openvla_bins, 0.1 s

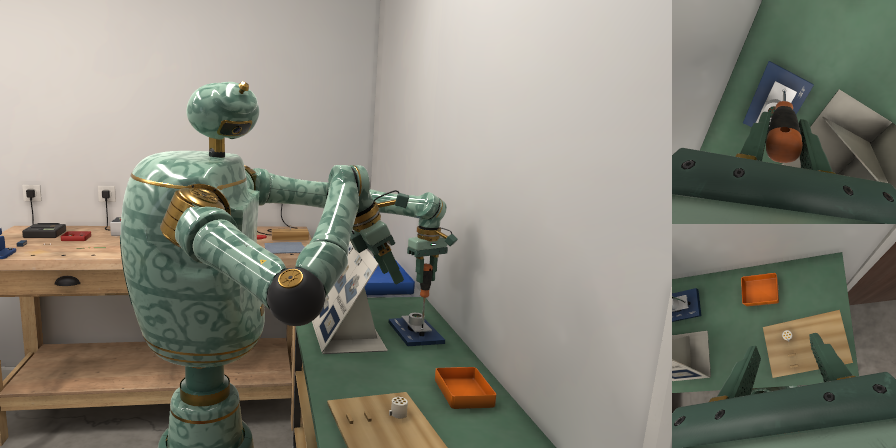R 115 100 1120, 43 85 31, 25 21 -94, 62. L 266 158 1590, -2 97 22, -90 8 -44, 33. Base. Camera 686, 4 -98 -21

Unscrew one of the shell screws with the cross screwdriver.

128 128 128 128 128 128 144 128 128 128 128 117 125 0 128 128 128
